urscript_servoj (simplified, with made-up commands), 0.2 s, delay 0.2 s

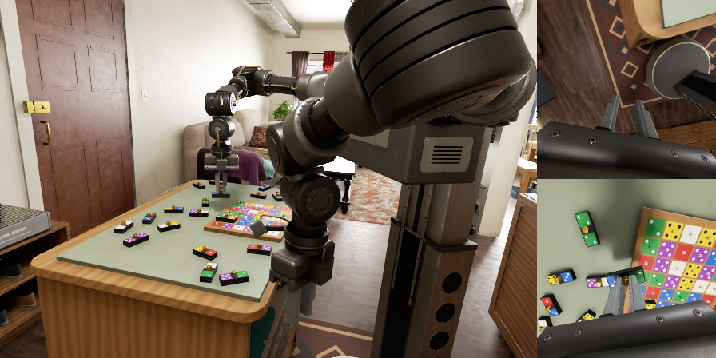R joints 99 49 -117 117 -70 -4 72, 446 -340 97, 0 0 -100, -100 10 0, 10. L joints 96 41 -123 132 -65 -15 -60, 372 276 67, 0 0 -100, -83 -55 0, 26. Torso joints 787. Base. Camera 545 701 413, -24 -94 -25, -97 23 5
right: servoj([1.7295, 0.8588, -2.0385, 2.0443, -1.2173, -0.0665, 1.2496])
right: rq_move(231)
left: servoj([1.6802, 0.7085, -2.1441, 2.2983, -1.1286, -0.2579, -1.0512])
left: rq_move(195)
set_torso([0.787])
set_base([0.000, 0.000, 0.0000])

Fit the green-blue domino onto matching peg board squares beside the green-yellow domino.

right: servoj([1.6684, 0.6735, -2.0082, 2.3174, -1.2403, -0.1908, 2.0043])
right: rq_move(255)
left: servoj([1.6702, 0.7060, -2.1461, 2.2906, -1.1244, -0.2653, -1.0565])
set_torso([0.791])
set_base([0.000, 0.000, -0.0002])
